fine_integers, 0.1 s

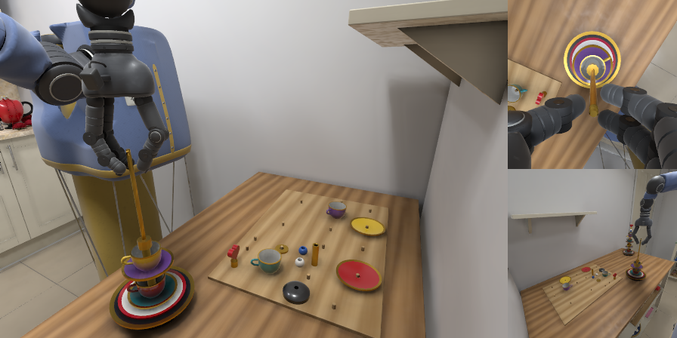R 525 -344 324, 0 0 -100, -89 -46 0, 14, tips 0 -19 177, 15 18 178, -15 17 178. Base. Camera 954 -622 475, -50 79 -35, 85 53 -1
52494,-34403,32382,26837,-16309,-58,1378,0,-1887,17692,1517,1766,17840,-1517,1716,17769,0,0,0

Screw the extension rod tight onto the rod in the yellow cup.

52246,-34614,32447,29595,-10501,-71,1402,0,-1880,17697,1517,1753,17845,-1517,1751,17782,4,3,-1
